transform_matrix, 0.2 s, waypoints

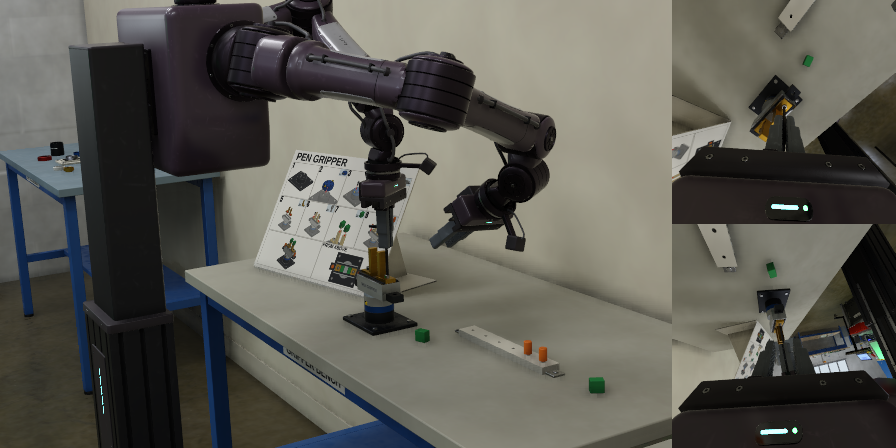R 407 -208 197, -25 76 -61, -97 -20 14, 25. L 376 -57 171, -1 -1 -100, -80 -59 1, 5. Base. Camera -551 -1636 621, 45 86 -22, 88 -47 -5
right matrix: 0.017 -0.969 -0.247 0.407 -0.621 -0.203 0.757 -0.208 -0.783 0.141 -0.606 0.197; gripper: 0.025
left matrix: 0.595 -0.804 -0.010 0.376 -0.804 -0.595 -0.006 -0.057 -0.001 0.012 -1.000 0.171; gripper: 0.005
base: 0.000 0.000 0.000

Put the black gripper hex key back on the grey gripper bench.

right matrix: 0.043 -0.971 -0.236 0.385 -0.683 -0.201 0.702 -0.204 -0.729 0.131 -0.672 0.209
left matrix: 0.680 -0.730 -0.071 0.373 -0.734 -0.678 -0.050 -0.061 -0.012 0.086 -0.996 0.195; gripper: 0.000
base: 0.000 0.000 0.001
